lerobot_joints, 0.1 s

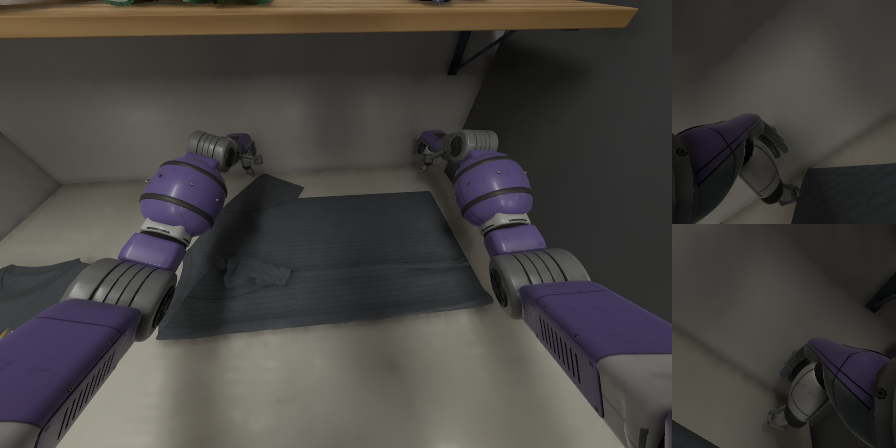R joints 72 23 -9 63 27 -47 -4, 749 -322 896, 38 0 -92, 92 0 38, 50, tips 15 14 125, 21 79 125, 4 79 125, -13 80 122. L joints 78 15 -26 62 12 -47 20, 773 185 901, 38 0 -92, -92 0 -38, 49, tips 14 -15 125, 21 -79 125, 4 -79 125, -12 -80 122. Torso joints 408. Base. Head -6 49. Camera 175 -8 1285, 65 -6 -75, -10 -100 0
{"right_j1.pos": 72.1, "right_j2.pos": 22.8, "right_j3.pos": -8.7, "right_j4.pos": 63.2, "right_j5.pos": 26.6, "right_j6.pos": -46.6, "right_j7.pos": -3.8, "right_grip.pos": 52, "right_thumb_x.pos": 15.2, "right_thumb_y.pos": 14.3, "right_thumb_z.pos": 124.6, "right_index_x.pos": 21.0, "right_index_y.pos": 79.1, "right_index_z.pos": 125.3, "right_middle_x.pos": 4.0, "right_middle_y.pos": 79.4, "right_middle_z.pos": 125.1, "right_ring_x.pos": -12.5, "right_ring_y.pos": 80.0, "right_ring_z.pos": 121.8, "left_j1.pos": 78.0, "left_j2.pos": 14.8, "left_j3.pos": -25.9, "left_j4.pos": 61.8, "left_j5.pos": 11.9, "left_j6.pos": -47.2, "left_j7.pos": 20.2, "left_grip.pos": 51, "left_thumb_x.pos": 14.4, "left_thumb_y.pos": -14.8, "left_thumb_z.pos": 124.6, "left_index_x.pos": 21.3, "left_index_y.pos": -79.1, "left_index_z.pos": 125.4, "left_middle_x.pos": 3.8, "left_middle_y.pos": -79.2, "left_middle_z.pos": 125.3, "left_ring_x.pos": -12.5, "left_ring_y.pos": -79.8, "left_ring_z.pos": 121.7, "t1.pos": 408.4, "forward.pos": 0.0, "left.pos": 0.0, "turn_left.pos": 0.0, "pan.pos": -5.6, "tilt.pos": 48.8}

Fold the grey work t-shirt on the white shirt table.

{"right_j1.pos": 72.3, "right_j2.pos": 22.7, "right_j3.pos": -8.8, "right_j4.pos": 62.7, "right_j5.pos": 26.7, "right_j6.pos": -46.4, "right_j7.pos": -3.9, "right_grip.pos": 52, "right_thumb_x.pos": 15.5, "right_thumb_y.pos": 14.4, "right_thumb_z.pos": 124.6, "right_index_x.pos": 21.0, "right_index_y.pos": 79.3, "right_index_z.pos": 125.3, "right_middle_x.pos": 4.0, "right_middle_y.pos": 79.4, "right_middle_z.pos": 125.0, "right_ring_x.pos": -12.5, "right_ring_y.pos": 79.4, "right_ring_z.pos": 121.8, "left_j1.pos": 78.2, "left_j2.pos": 14.6, "left_j3.pos": -26.0, "left_j4.pos": 61.3, "left_j5.pos": 11.9, "left_j6.pos": -46.9, "left_j7.pos": 20.1, "left_grip.pos": 51, "left_thumb_x.pos": 14.6, "left_thumb_y.pos": -14.7, "left_thumb_z.pos": 124.6, "left_index_x.pos": 21.2, "left_index_y.pos": -78.8, "left_index_z.pos": 125.4, "left_middle_x.pos": 3.9, "left_middle_y.pos": -79.2, "left_middle_z.pos": 125.3, "left_ring_x.pos": -12.4, "left_ring_y.pos": -79.5, "left_ring_z.pos": 121.7, "t1.pos": 408.4, "forward.pos": -1.6, "left.pos": 0.1, "turn_left.pos": 0.0, "pan.pos": -5.6, "tilt.pos": 48.7}
